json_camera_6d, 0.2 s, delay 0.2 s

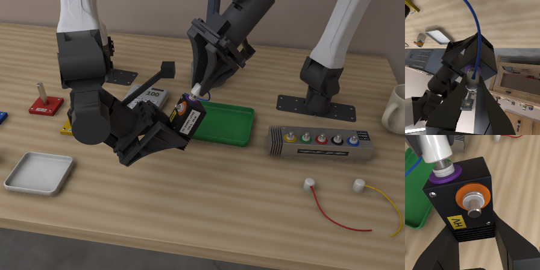R -47 -2 721, 66 51 55, 28 51 -82, 50. L -3 -89 694, -64 76 12, 66 62 -44, 19. Camera 1385, 2 -75 -67
{"right": {"position": [-0.047, -0.002, 0.721], "rotation": [0.695, -0.692, -0.195, 0.278, 0.508, -0.815], "gripper": 0.050}, "left": {"position": [-0.003, -0.089, 0.694], "rotation": [0.404, 0.200, 0.893, 0.656, 0.617, -0.435], "gripper": 0.019}}

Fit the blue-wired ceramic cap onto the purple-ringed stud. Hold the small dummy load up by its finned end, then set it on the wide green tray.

{"right": {"position": [-0.048, 0.000, 0.720], "rotation": [0.707, -0.683, -0.187, 0.273, 0.507, -0.818], "gripper": 0.040}, "left": {"position": [-0.003, -0.087, 0.693], "rotation": [0.404, 0.200, 0.893, 0.662, 0.609, -0.436], "gripper": 0.009}}
